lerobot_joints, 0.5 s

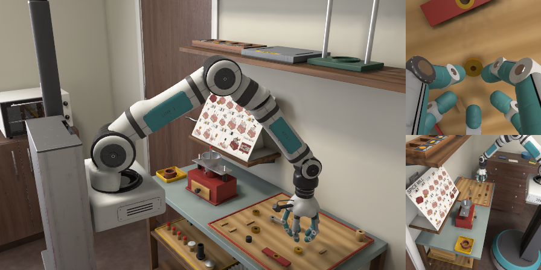R joints 20 51 91 0 38 -44, 609 -195 85, 0 0 -100, 91 41 0, 39, tips 0 -27 146, 26 -9 146, 16 22 146, -16 22 147, -26 -8 147. Torso joints 811. Camera -193 -948 818, 46 82 -34, 87 -49 0
{"j1.pos": 19.6, "j2.pos": 51.0, "j3.pos": 90.6, "j4.pos": -0.1, "j5.pos": 38.3, "j6.pos": -44.0, "grip.pos": 25, "thumb_x.pos": 0.0, "thumb_y.pos": -27.5, "thumb_z.pos": 146.4, "index_x.pos": 26.0, "index_y.pos": -8.6, "index_z.pos": 146.1, "middle_x.pos": 16.3, "middle_y.pos": 21.8, "middle_z.pos": 146.3, "ring_x.pos": -15.9, "ring_y.pos": 22.3, "ring_z.pos": 146.6, "little_x.pos": -26.1, "little_y.pos": -8.1, "little_z.pos": 146.5, "t1.pos": 811.0}

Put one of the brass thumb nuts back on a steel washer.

{"j1.pos": 19.6, "j2.pos": 53.1, "j3.pos": 89.8, "j4.pos": -0.1, "j5.pos": 36.9, "j6.pos": -44.0, "grip.pos": 25, "thumb_x.pos": 0.0, "thumb_y.pos": -27.6, "thumb_z.pos": 146.5, "index_x.pos": 26.3, "index_y.pos": -8.8, "index_z.pos": 146.2, "middle_x.pos": 16.3, "middle_y.pos": 22.4, "middle_z.pos": 146.2, "ring_x.pos": -16.3, "ring_y.pos": 22.3, "ring_z.pos": 146.4, "little_x.pos": -26.1, "little_y.pos": -8.5, "little_z.pos": 146.3, "t1.pos": 810.9}
